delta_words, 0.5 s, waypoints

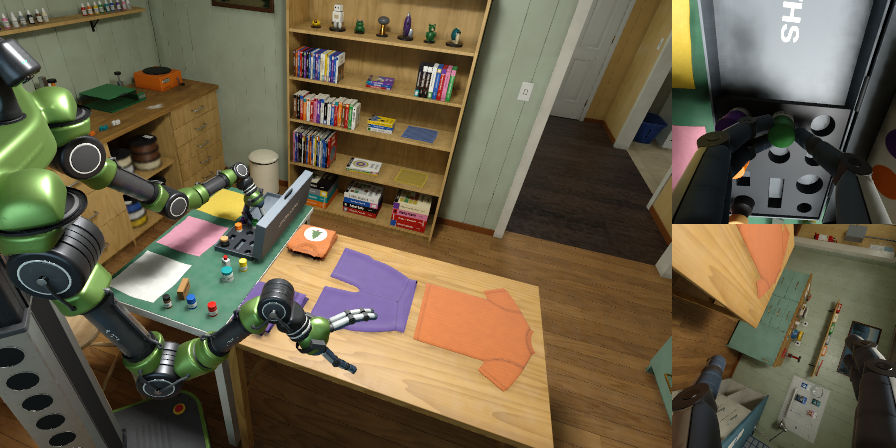R 103 774 602, 94 31 15, 24 -89 39, 126, tips 0 -75 146, 12 74 147, -12 74 147. L -294 1038 1433, 0 100 0, 94 0 -33, 20, tips 0 18 145, 12 -19 147, -12 -19 146. Base. Camera 1895, 3 58 81, 100 -6 0

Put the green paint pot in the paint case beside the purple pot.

R right 0 L down 3 close 2t500501500i500501500m500501500 B500500500
